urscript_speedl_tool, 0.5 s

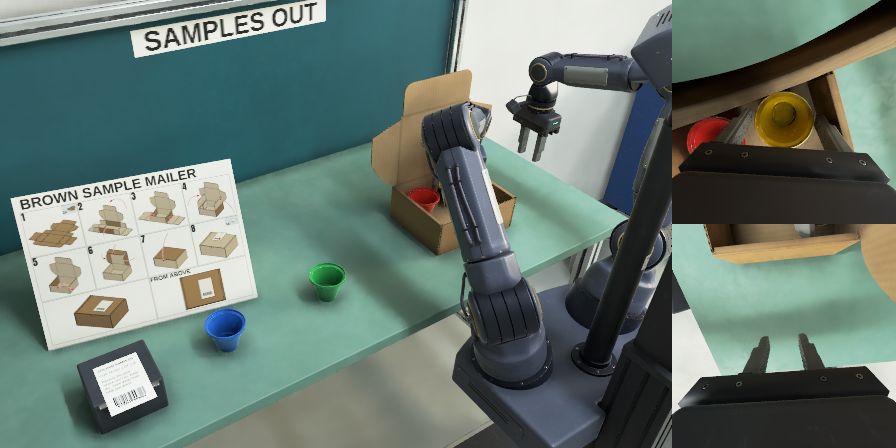R 506 781 1400, 0 100 0, -52 0 85, 40. L 317 860 1361, -3 97 25, 99 0 12, 88. Base. Camera 923, 1 59 81, 100 -2 0

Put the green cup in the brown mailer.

speedl(in_tool([0.000, 0.000, 0.000, 0.00, 0.00, 0.00]), a=5) # right
rq_move(162) # right
speedl(in_tool([0.008, -0.003, -0.062, 0.00, 0.00, 0.00]), a=5) # left
rq_move(5) # left
set_base([0.000, 0.000, 0.000])
